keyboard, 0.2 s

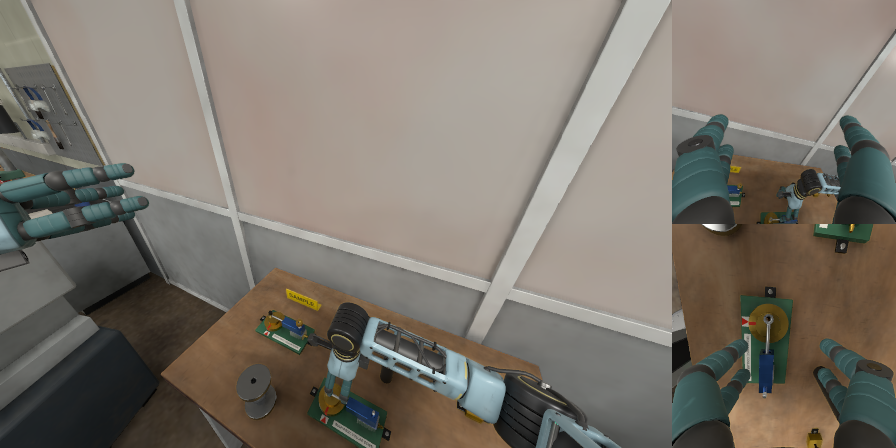R 20 610 295, -2 100 9, 36 -8 93, 74, tips 19 -45 132, 19 45 131, -19 47 132, -19 -47 131. L -278 117 269, 63 7 78, 73 -41 -55, 112, tips 19 66 131, 19 -66 131, -19 -66 131, -19 66 131. Base. Camera 736, 0 50 86, 100 0 0

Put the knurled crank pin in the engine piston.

R> d41 r20 w11 i9 q5 j2 x19 thumb 0 7 0 index 0 -6 0 middle 0 -7 0 ring 0 7 0
